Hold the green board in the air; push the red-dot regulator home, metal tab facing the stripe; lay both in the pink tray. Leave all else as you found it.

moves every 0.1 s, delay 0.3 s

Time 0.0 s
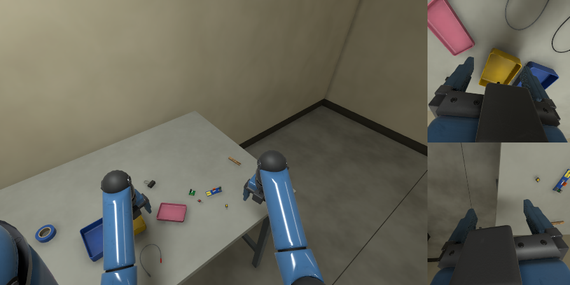C541 R537675364499600508422495562094e546637283 L429689359500600508432506427094e445656280

hold
R494497506502504501500 L507495505501498500500
R486493516505510503460 L517489513503496499460
R479491525507516506460 L525484520506493498460
R476490529510522509460 L530481524508490497464
R476488529511525511460 L531480524510489496500
R476488527511525513466 L530480523510489495500
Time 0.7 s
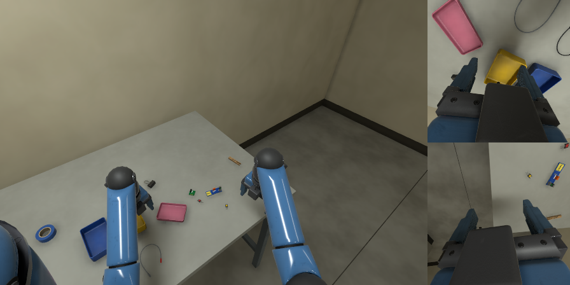C541 R533673369497599513429489569085e545636284 L434686363500599512436509424073e446656282

R477488527511525514500 L529481522510489494500
R477488527510525515500 L527481522510489494500
R476488528509524517500 L527481523510489494500
R475488530508523518500 L528481523510489493500
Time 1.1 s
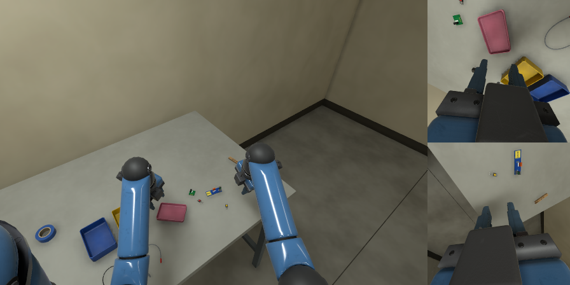C541 R522669382488594531463467587029e542633287 L448677373503596526450524417044e448655285

R477488527507519515500 L530480524509489493500
R481490522505513511500 L532478525509490493500
R487494514503507506500 L529480522508492494500
L523484517505494495500
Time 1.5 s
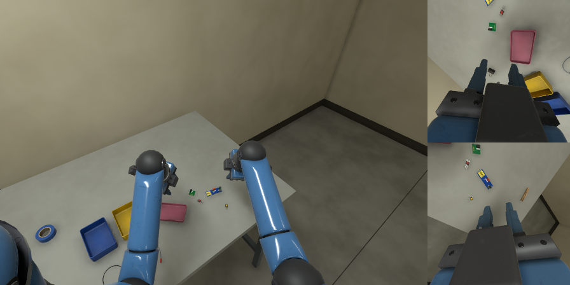C541 R511663395480585548506452587029e539630289 L460669383506591541469541414044e452654289

R500499500501500501500 L515490510503497497500
L506496504
R500499500
hold
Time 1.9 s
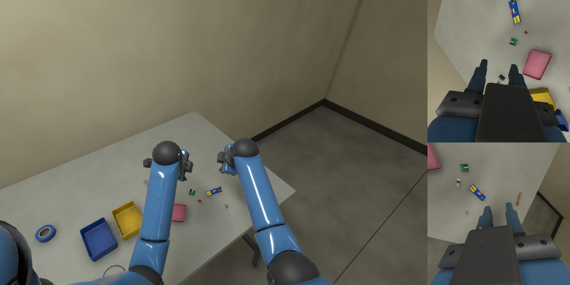C541 R507661399478582553517449585029e537627291 L472661392508586550482551416044e456651295

hold
hold
hold
R501504499e500505500 L500504500e500504500
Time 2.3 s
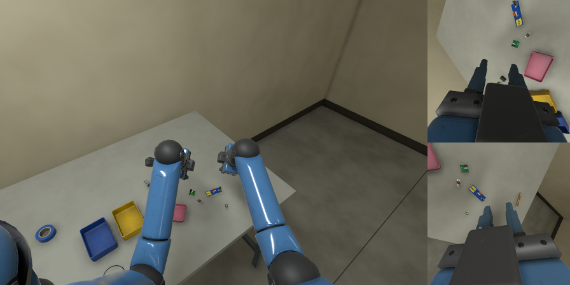C541 R507661400478581554517449584029e537627291 L473660393509586551482552416044e456651295

R500511499e500511500 L500510500e500511500
R500518500e500517500 L500517500e500517500
R500523501e500520500 L500523500e500520499
R500524500e500521499 L500525500e500521498
R500521499e500520499 L500521500e500520499
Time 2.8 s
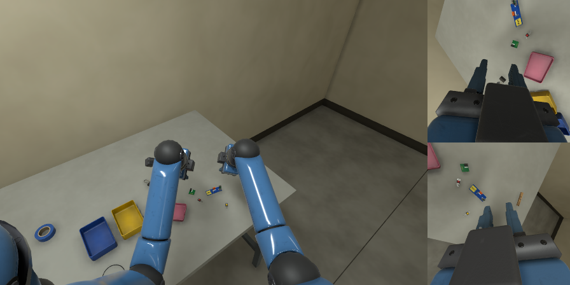C541 R507661400478581554517449584029e537628291 L473661393509586551482552416044e456651295

R500518499e500519500 L500518499e500519500
R500518500e500519500 L500518499e500519500
R500519500e500519500 L500518499e500519500
R500519500e500519500 L500518500e500519501
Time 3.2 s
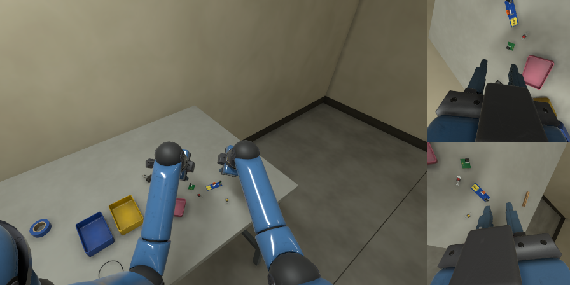C541 R507663399478581554517449584029e537628291 L473662393509586551482552416044e456651294

R500519500e500520500 L500519500e500519501
R500519500e500520500 L500520500e500520500
R500519499e500520500 L500519500e500520500
R500516499e500519500 L500516500e500519501
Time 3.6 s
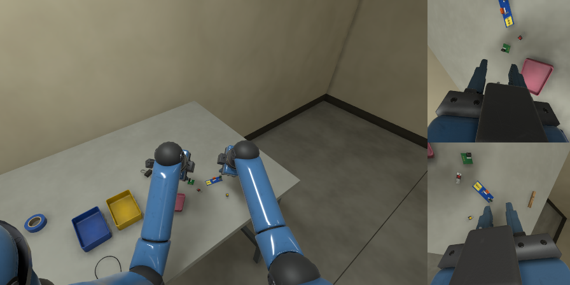C541 R507663400478581554517449584029e537628291 L473662393509586551482552416044e456651295

R500512500e500518501 L500512499e501517503
hold
L500500500
hold
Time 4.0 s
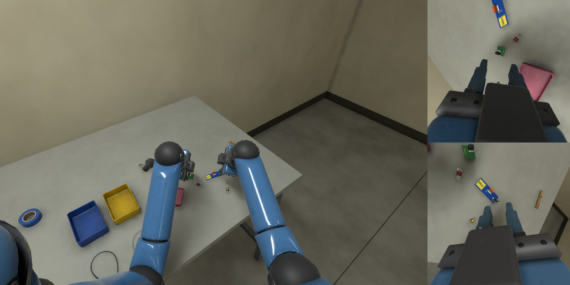C541 R507663399478581554517449584029e537628291 L473662393509586551482552416044e456651295

hold
hold
L503505506494500501500
L505510511487500502500
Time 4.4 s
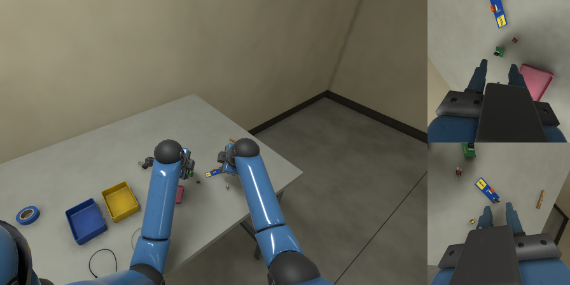C541 R507661400478581554517449584029e537627291 L473660393509586551482552416044e456651295

L506511514481500503500
L506511514478500504500
L506510513477500504500
L506510510478500504500
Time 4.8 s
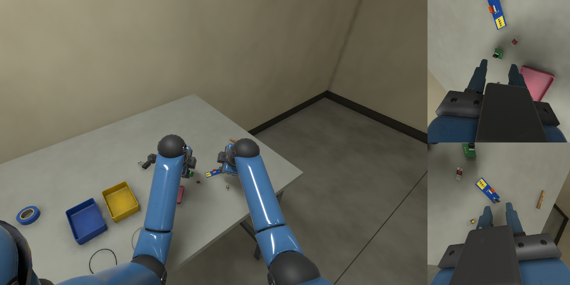C541 R507661400478581554517449584029e537627292 L474662396507590543482543412044e458648302

L504511506483500503500
L502513503490500501500
L501508501496500500500
L500502500
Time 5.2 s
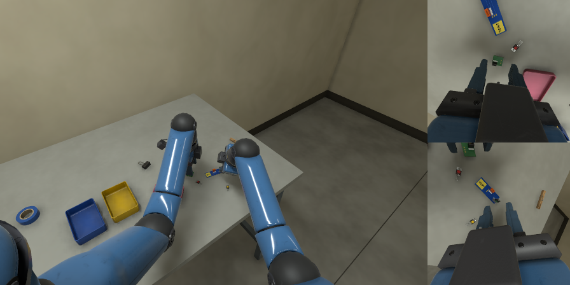C541 R507661400478581554517449584029e537627291 L476668401501600509480509402044e462633321

hold
hold
L500508500
L500515500
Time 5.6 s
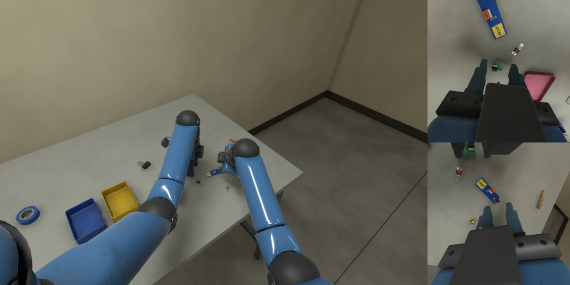C541 R507661400478581554517449584029e537627291 L477671402500600500480500402044e463628325

L500515500
L500511500
L500507500
L500504500
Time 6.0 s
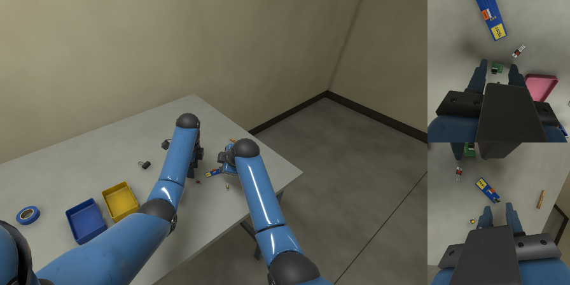C541 R507661400478581554517449584029e537627291 L477675402500600500480500402044e462629325

hold
hold
L500500499500500500460
L500500499500500500460
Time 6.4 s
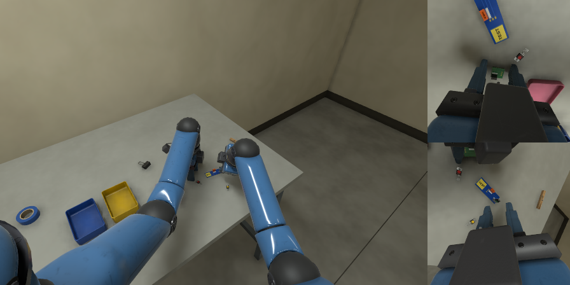C541 R507661400478581554517449584029e537627291 L477678402500600500480500402044e462629324

L500500500500500500460
hold
L500500500500500500462
hold
hold
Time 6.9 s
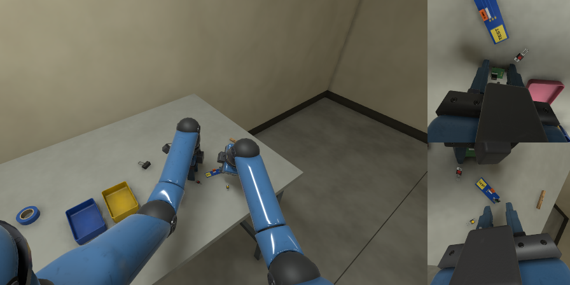C541 R507661400478581554517449584029e537627291 L477679402500600500480500402031e462629324

L500500499
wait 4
L499487499500497499500
L498476498500493497500
L498477498500483494500
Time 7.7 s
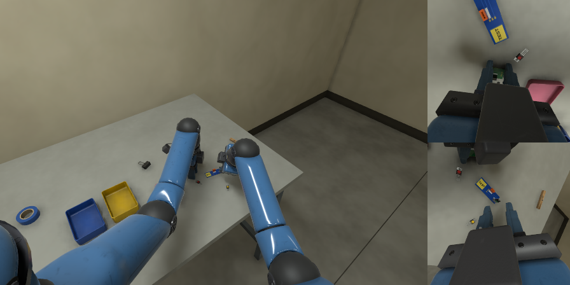C541 R507661400478581554517449584029e537627291 L477679402500600500480500402024e462630324

L497484497499474490500
L497489497497470488500
L498491497496470488500
L498493497495470488500
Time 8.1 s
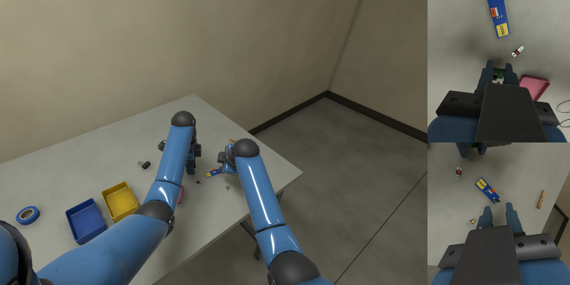C541 R507661400478581554517449584029e537627291 L476670402507600501499501400024e461630324

R498500499499501501500 L497495497494470488500
R488502496496504505500 L498495497492471488500
R476504493492508510500 L498496497491471488500
R468505492487513514500 L497496497490471488500
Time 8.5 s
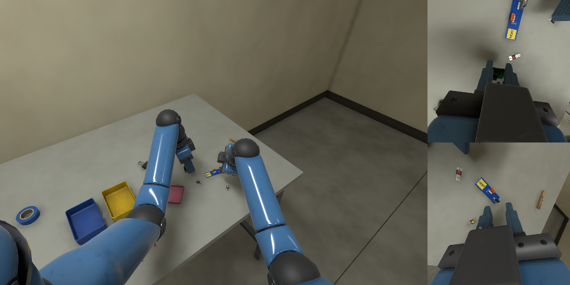C541 R507661400478582553518449584029e537627291 L475667400525597502544490411024e455632323

R464505490483516517500 L497497496489472487500
R465506490482517517500 L496497497487473487500
R468509490482516516500 L497497497486473487500
R477513493486512512500 L497497496485474487500
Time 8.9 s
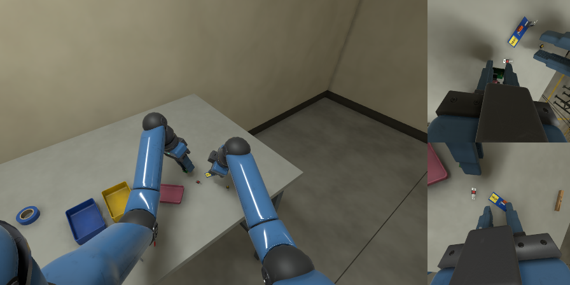C541 R496663397471585545538468586029e534624293 L474665399541591503574468441024e450634321

R487515496492507507500 L497498496484475487500
R495510497496503503500 L497498496483476487500
R499503499 L496497496482477487500
L496496496480477487500
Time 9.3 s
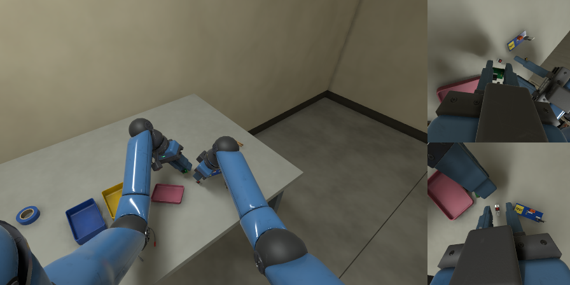C541 R484668393461587532560498580029e530616298 L473664397557582504581444484024e446636318

L496496496479478487500
L495497496479479487500
L495496496478480487500
L494495496477481487500
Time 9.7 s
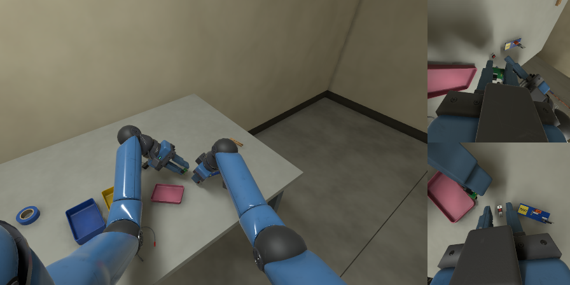C541 R483670393460587530561500579029e529614299 L471663396571570505566431531024e442638316

L494494495477483487500
L495494496481487489500
L496495497486491492500
L498497498492496496500
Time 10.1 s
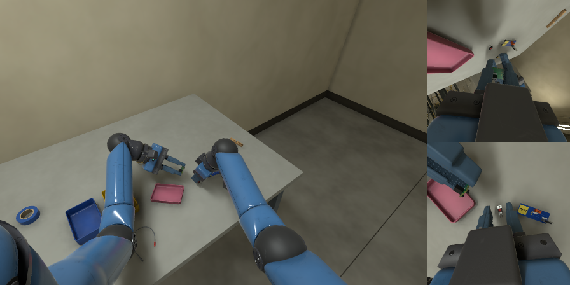C541 R483670393460587530561500579029e529614299 L468661394582557506537439570024e438639314

hold
hold
hold
R498507501500499500500
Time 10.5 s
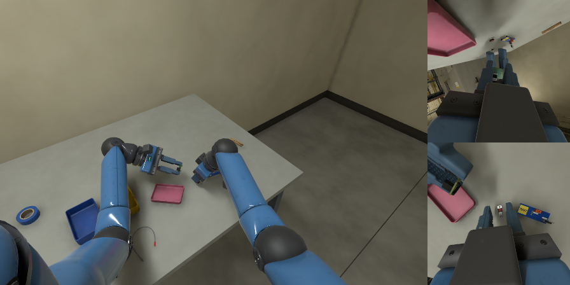C541 R483670393460587530561500579029e529614299 L467659393587549506523450584024e436640313

R495513502500498500500
R495513503
R497510502
R499506501
R500503500
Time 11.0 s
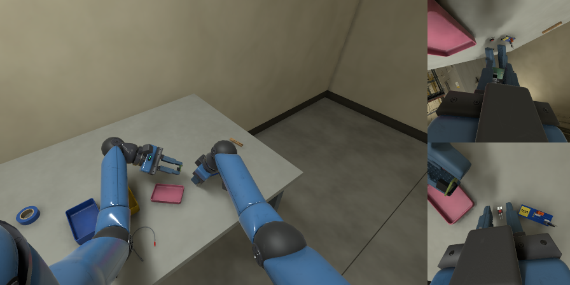C541 R482673394460587530560500580029e528611300 L467659393587550506523450583024e436640313

R500501500
hold
hold
R500501499500500500471
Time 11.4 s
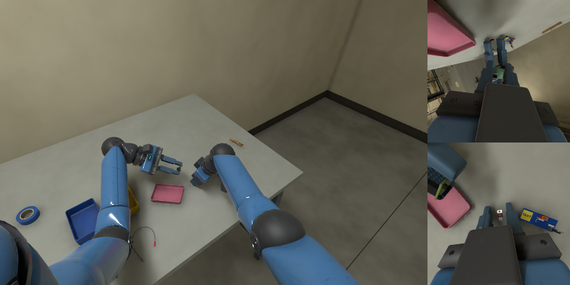C541 R481677394460587530560500580029e528606303 L467659393587550506523450583024e436640313

hold
hold
hold
hold
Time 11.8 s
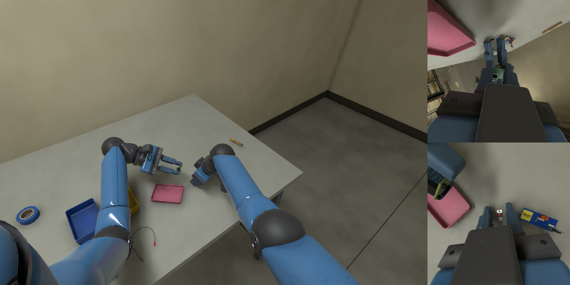C541 R481677394460587530560500580029e528606303 L467659393587550506523450583024e436640313

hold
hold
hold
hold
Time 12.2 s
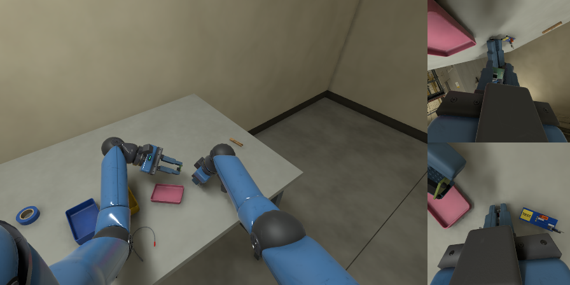C541 R481677394460587530560500580009e528607303 L467659393587550506523450583024e436640313

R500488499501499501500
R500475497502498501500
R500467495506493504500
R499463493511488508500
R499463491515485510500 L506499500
